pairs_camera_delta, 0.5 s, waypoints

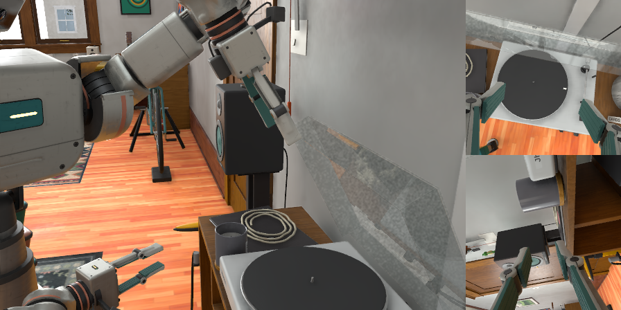R -183 243 994, 67 -24 70, 1 95 31, 38. L 82 -48 732, 48 80 36, 20 30 -93, 108. Camera 601, -1 -95 -31

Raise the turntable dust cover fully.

done
